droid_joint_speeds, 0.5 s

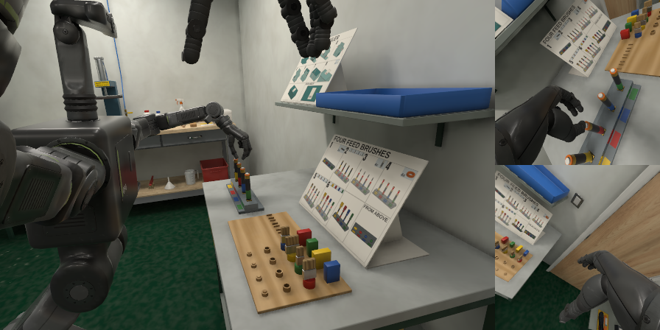R joints 153 72 -85 94 -81 115 -156, 324 -422 498, 1 0 -100, 100 -1 1, 96, tips 15 -12 123, 21 106 124, 4 106 125, -13 107 122, -28 104 102. L joints 75 86 -62 102 102 -62 -19, 448 412 175, 1 -2 -100, -84 54 -1, 16, tips 15 -32 123, 23 -64 125, 6 -64 124, -10 -40 65, -22 -39 59. Torso joints 253. Base. Camera 255 -701 462, 19 94 -28, 97 -22 -7

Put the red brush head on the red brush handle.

[0.00, 0.00, 0.00, 0.00, 0.00, 0.00, 0.00, 0.00, 0.000, 0.000, 0.000, 0.000, 0.000, 0.000, 0.000, 0.000, 0.000, 0.000, 0.000, 0.000, 0.000, 0.000, 0.000, 0.18, -0.40, -0.14, 0.26, -0.22, -0.05, 0.32, 0.79, 0.000, 0.007, 0.003, 0.001, 0.001, 0.002, 0.000, -0.001, 0.002, 0.000, 0.001, 0.002, -0.001, 0.001, 0.002, 0.001, 0.000, 0.000, 0.000]
